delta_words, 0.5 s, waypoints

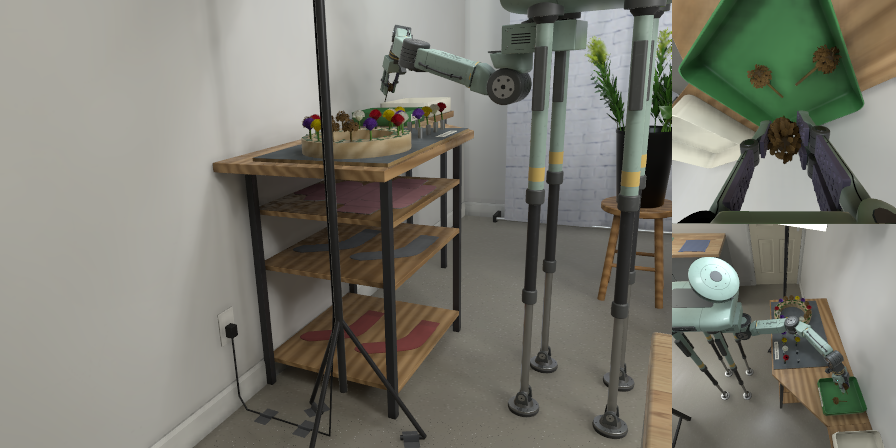R 219 129 2479, -19 86 46, -92 0 -39, 31. Base. Camera 1130, -2 28 96, 100 6 0

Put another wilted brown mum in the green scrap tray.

R left 1 down 78 away 22 tipaway 1 ccw 1 close 2
